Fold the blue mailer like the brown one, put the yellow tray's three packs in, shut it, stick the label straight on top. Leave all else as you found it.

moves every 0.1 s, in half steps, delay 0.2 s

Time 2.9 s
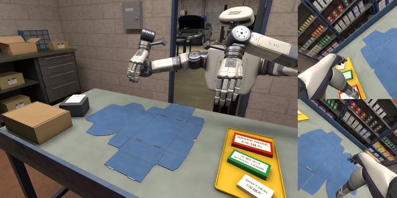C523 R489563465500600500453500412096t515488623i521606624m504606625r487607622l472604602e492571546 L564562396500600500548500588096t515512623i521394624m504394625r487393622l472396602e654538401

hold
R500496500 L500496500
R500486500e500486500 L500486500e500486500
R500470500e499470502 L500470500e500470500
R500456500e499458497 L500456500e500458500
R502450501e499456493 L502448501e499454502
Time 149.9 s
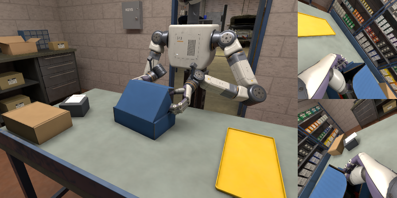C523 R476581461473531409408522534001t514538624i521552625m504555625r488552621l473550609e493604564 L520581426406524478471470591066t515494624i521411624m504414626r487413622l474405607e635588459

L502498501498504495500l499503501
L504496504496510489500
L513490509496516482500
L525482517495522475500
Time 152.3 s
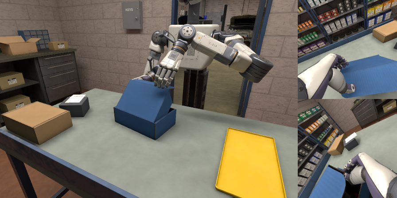C523 R476581461473532409408521534001t515538625i521552625m504555626r488551621l473550609e493604564 L509558434481596518548493588065t515494625i521413625m504413625r487413621l472410609e605542426

R500500500 L449508539491526473500
L449508539490526470500
L458508530491520478500
L477504515495512488500
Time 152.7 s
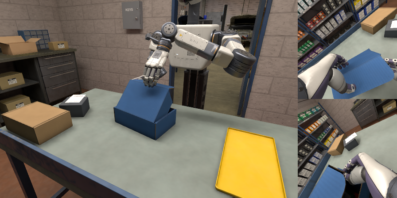C523 R476581461473532409409521534001t515538625i521552625m504555626r488551621l473550609e493604564 L500560442504599513561487578065t515494625i521413625m504413625r487413621l472410609e587537429

hold
hold
hold
Rt501508497i499497499m500494497 L508516493503498499500
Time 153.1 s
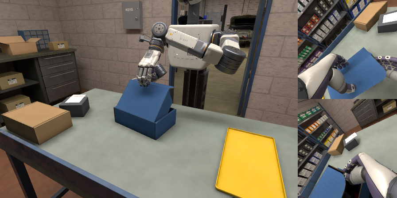C523 R476581461473532409408521534001t515538625i521552625m504554625r488551621l473550609e493604564 L497560443510599511565485575065t515494625i521413625m504413625r487413621l472410609e583535430

R500500500501498498500t500503499i500499500m500498499 L514530489504496497500
R501498503506492501500t500499500i500501500m500501500r500501500l500501500 L513528488
R504494509514486503500t500497500i500503500m500504500r500504500l500504500
R509488522521478504500t500495500i500505500m500506500r500506500l500505500
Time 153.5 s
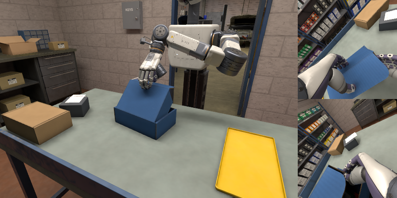C523 R476581461475533409408521533002t515537625i521553625m504555626r488552621l473551609e492603564 L499565442511599513563483576065t515494625i521413625m504413625r487413621l472410609e585538429

R509480536524474505500t500484499i500516500m500516500r500516500l499519500e457484523 L501502503499500502500t500499500
R487478547526472506500t500475500i500527500m500521500r500527501l499527501e439476541 L505510507492500507500
R463480551526472506500t500470500i500533500m500525501r500531501l500531500e424466553 L508520511485500512500
R443484547527470505500t500479500i500524500l500523498e417456559 L511526514482500513500
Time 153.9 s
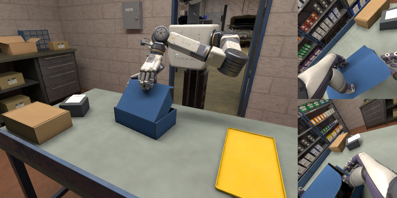C523 R478578467487545412403514522022t515527624i521563625m504566626r488562621l472563610e488602567 L499565442510599512563485576065t515494625i521413625m504413625r487413621l472410609e586538429

R433484531527470505500m500515500r500514499l501512498e417448550 L511526514484500514500
R424490491524470505500l500506498e426446518 L507518508490500511500
R421496449522472505500m500505499l500505498e433448482
R417502424522474505500e441452457
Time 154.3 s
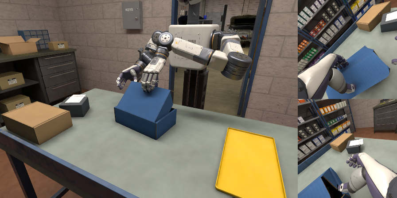C523 R466576475502560420400508503073t515502625i521591626m504589626r488591622l473590609e472593577 L501569444500600500564500577065t515493624i521413625m504413625r487413621l472410609e590541429

R416502417523472503500 Li500501500
R432506412523472503500
R451508401521472504500
R483512393521472504500 Li501501500
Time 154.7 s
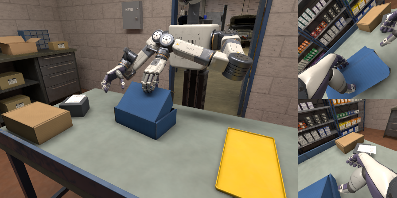C523 R449576458517574434402506482076t515501624i521592626m504592625r488593621l473591608e457581567 L501570444499600500564501577065t515493624i521413625m504413625r487413621l472410609e591542429

R508516387522474505500 L500502500
R524518387522474505500
R530518387522474505500 Lm499501499
R534522389522472505500 Lt500499499
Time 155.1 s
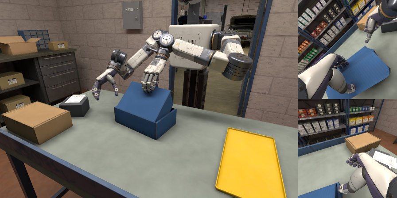C523 R448579437526583450407508465076t515501624i521592626m504592625r488593621l473591608e457574546 L501570444499600500564501577065t515493624i522413625m504413625r487413621l472410609e591542429

R538528394522472505500 Li500501500
R547546407520472505500e536460411 Lm500501500
R554564424520474505500
R559580445522472505500 Lt500499501m501501501
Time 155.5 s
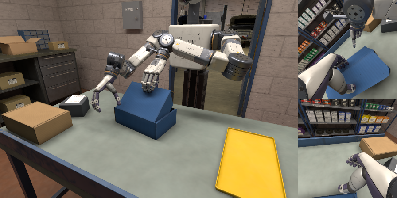C523 R455585417532590469415512448076t515501624i521592626m504592625r488593621l473591608e463566525 L501570444499600500564501577065t515493624i522413625m503413624r487413621l472410609e591542429

R558582460522474505500 Li499502501
R540556478513484505500
hold
R502504501 Lt499499500
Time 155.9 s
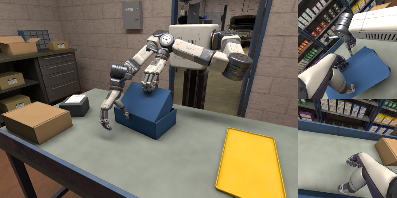C523 R466599409533594487424518437076t515501624i521592626m504592625r488593621l473591608e471563514 L501570444499600500564501577064t515493624i521413626m504413625r487413621l472410609e591542429

R499500502500500500500 Li500501499
R500502500
hold
R504500502 L502506501496500503500
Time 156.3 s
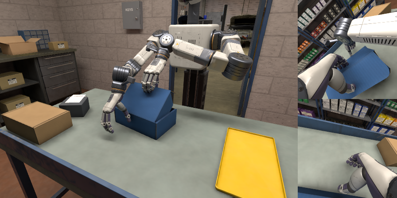C523 R466600410532594487424517437076t515501624i521592626m504592625r488593621l473591608e472563514 L501570444499600500564501577064t515493624i521414625m504413625r487413621l472410609e591542429

R509500509 L504512502489500508500
R509500509 L504518502485500512500
L502518501485500512500e514508498
R500500500 L501518498486500511500t501500500m499500500
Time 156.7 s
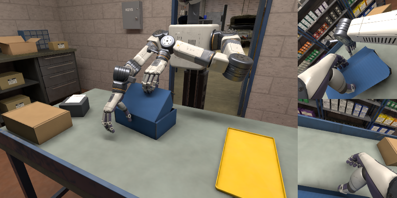C523 R467600411532594487425517437076t515501624i521592626m504592625r488593621l473591608e471564515 L501571444494600494564509577064t515493624i521414625m504414625r487413621l472410609e592544429

L498518495488500510500
L493524492491500509500i500499500m500499500
L489528486492500507500
L487528482t500499500
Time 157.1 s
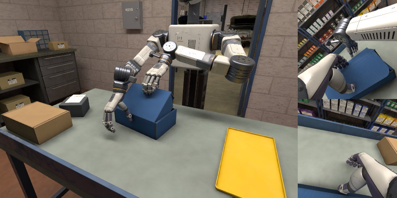C523 R467600411532594487424517437076t515501624i521592626m504592625r488593621l473591608e471564516 L500575443488598485563519575065t515494624i521414625m504414625r487413621l472410609e594546429

L486526479
L489524486496500503500
L497522496492500507500t500497500
L504522504487500512500t500496501
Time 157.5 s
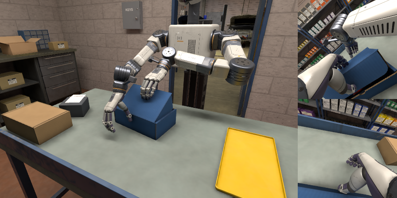C523 R467600411532594487424517437075t515502625i521592626m504592625r488593621l473591608e471564515 L498579440486598483563522575067t515496624i521413625m504413625r487413621l472410609e595548429

L507522508484500514500t500495501
L507524508484500514500t500494501i500501501m500501500
L507524508484500514500t500497500i500502501m500501500r500503500l500503500e513520505
L504518504486500511500t500493500i500506500m500503500r500505500l500506500e507514504
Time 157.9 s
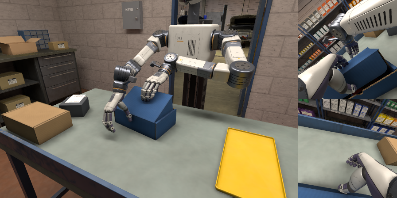C523 R467600411533594487424517437075t515502625i521592626m504592625r488593621l473591608e471564515 L499583441478594473560535572068t515495625i521412625m504412625r487413621l472410609e597553430

Rt499498499 L503512504492500507500r500505500e504508502
hold
Lr500501500
hold
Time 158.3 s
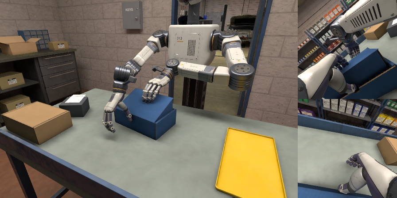C523 R467600411533594487425518437075t515502624i521592626m504592625r488593621l473591608e471564515 L499585442472590467558543569066t515494625i521414625m504413625r487417621l472416609e598554431

R499494502499498502500t500498500 L500502500504500497500t501495500i500503500
R485464504499492506500 L504500502513502488500t500498500i500501500m500501500
R469432509498486513500t500498500 L508498506524504479500t500501500i500499500m500499500r500499500l500499500
R458416521496482516500t500499500 L508498506530502472500t500503500i500498500m500498500r500497500l500497500
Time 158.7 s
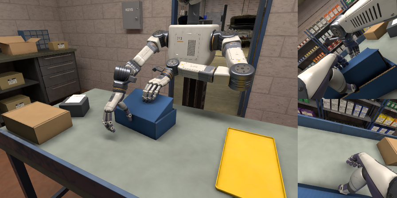C523 R466598411531594488426516435076t515501624i521592626m504592625r488593621l473591608e470564516 L500585442475592470560539570066t515494624i521413625m504412626r487417621l472417609e598554430

R459426537496482516500t500501500e452476532 L504500504532500472500m500499500
R459444558497482514500 L501502503532500472500t500501500i500499500
R461466577499482515500 L499506502531500473500
R466484588499480515500 L498510499531500473500m500502500
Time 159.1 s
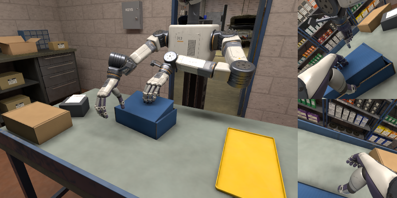C523 R458582418522597488433506426076t515501624i521592626m504592625r488593621l473592608e461559522 L501585444493599491565512575072t515497625i521411625m504408625r487414621l472414609e596550430

R467488591496480516500 L496512498531500473500m500503500
R468488594496482516500 L497514496525500477500
R469490592497482514500 L496518498517500484500m500503500e483494503
R469490592499482515500 L498514499509500491500
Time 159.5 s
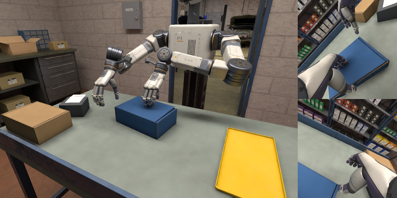C523 R451580434513598488442498419076t515501624i521592626m504592625r488593621l473592608e454562535 L502587444508599510565487575071t515496624i521411625m504409625r487414621l472414609e592549430

R472490587499482515500 L502504501m500502501
R481494555500488509500 L502476501
L501446498
L499448497i500499500m500499500r500495500l501497500
